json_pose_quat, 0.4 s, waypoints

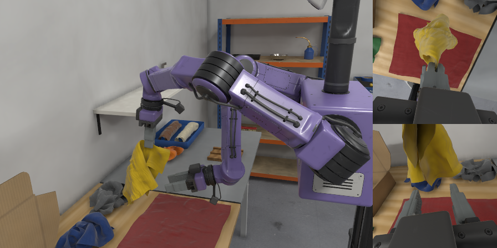R 530 13 193, 95 18 -25, 18 -98 0, 52. L 590 29 341, 14 0 -99, 8 -100 1, 2. Base. Camera 183 918 732, 28 -90 -32, -96 -29 -3
{"right": {"position": [0.530, 0.013, 0.193], "rotation": [0.055, -0.786, -0.072, -0.611], "gripper": 0.052}, "left": {"position": [0.590, 0.029, 0.341], "rotation": [0.003, 0.997, 0.041, 0.069], "gripper": 0.002}, "base": [0.000, 0.000, 0.000]}

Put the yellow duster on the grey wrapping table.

{"right": {"position": [0.600, 0.026, 0.167], "rotation": [0.066, -0.752, -0.078, -0.651]}, "left": {"gripper": 0.003}}
